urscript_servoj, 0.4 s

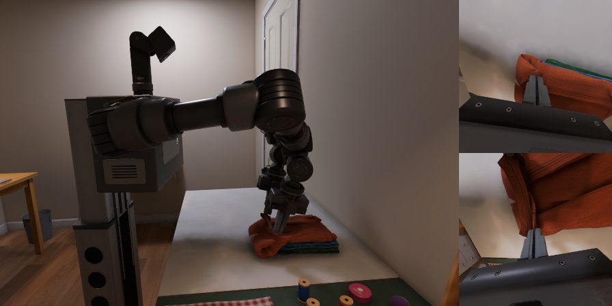R joints 101 14 -121 95 -59 24 -105, 481 -115 93, -26 9 -96, 96 12 -25, 2. L joints 95 7 -109 92 -64 19 93, 465 22 93, -23 -15 -96, 96 9 -25, 2. Torso joints 732. Base. Camera 361 -848 468, -3 98 -18, 100 3 -2
servoj([1.7687, 0.2454, -2.1059, 1.6555, -1.0280, 0.4244, -1.8375]) # right
rq_move(250) # right
servoj([1.6574, 0.1253, -1.8966, 1.6035, -1.1223, 0.3232, 1.6147]) # left
rq_move(250) # left
set_torso([0.732])
set_base([0.000, 0.000, 0.0000])

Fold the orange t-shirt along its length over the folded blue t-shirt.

servoj([1.7904, 0.2003, -2.1197, 1.5338, -1.0518, 0.5172, -1.9051]) # right
rq_move(249) # right
servoj([1.6866, 0.1169, -1.9076, 1.5056, -1.1445, 0.4036, 1.5334]) # left
rq_move(251) # left
